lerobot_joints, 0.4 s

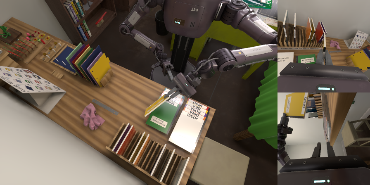R joints 17 42 -93 113 51 1 -66, 383 31 31, 78 63 2, 1 1 -100, 20. L joints 95 52 -87 108 -36 -12 -52, 627 60 276, 69 -55 -47, -41 -83 37, 6. Torso joints 624. Base. Camera 929 99 950, -37 -23 -90, -40 92 -8
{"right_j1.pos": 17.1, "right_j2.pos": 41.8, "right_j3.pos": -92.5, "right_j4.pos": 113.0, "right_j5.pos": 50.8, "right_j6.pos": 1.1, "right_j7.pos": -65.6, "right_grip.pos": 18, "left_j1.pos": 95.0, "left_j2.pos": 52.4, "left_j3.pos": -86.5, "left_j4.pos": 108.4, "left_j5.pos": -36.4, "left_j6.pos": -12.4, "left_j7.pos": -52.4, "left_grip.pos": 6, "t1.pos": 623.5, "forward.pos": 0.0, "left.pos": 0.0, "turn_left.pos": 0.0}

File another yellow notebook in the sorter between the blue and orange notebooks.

{"right_j1.pos": 17.0, "right_j2.pos": 41.5, "right_j3.pos": -92.4, "right_j4.pos": 113.3, "right_j5.pos": 50.5, "right_j6.pos": -0.4, "right_j7.pos": -66.0, "right_grip.pos": 18, "left_j1.pos": 94.9, "left_j2.pos": 51.8, "left_j3.pos": -89.3, "left_j4.pos": 112.1, "left_j5.pos": -33.0, "left_j6.pos": -32.1, "left_j7.pos": -57.1, "left_grip.pos": 0, "t1.pos": 623.6, "forward.pos": 0.0, "left.pos": 0.1, "turn_left.pos": 0.0}
